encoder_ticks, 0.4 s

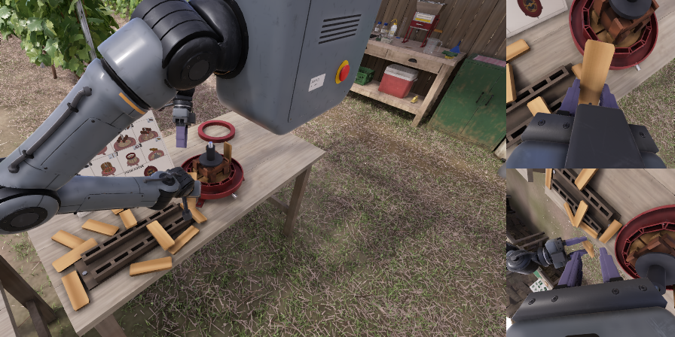R joints 75 15 -106 83 -54 21 -66, 375 51 1056, -42 42 -81, 57 -57 -59, 34. L joints 24 54 -100 117 16 -37 44, 255 112 933, 41 -42 -81, -69 -72 2, 39. Torso joints 655. Base. Camera -317 477 1610, 49 -60 -63, -73 -68 8
2904,2214,844,2993,1430,2292,1303,34,2324,2663,908,3377,2225,1626,2547,39,655,0,0,2048

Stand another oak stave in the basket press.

2904,2215,844,2995,1430,2290,1305,34,2342,2665,924,3328,2335,1825,2499,0,655,0,0,2048
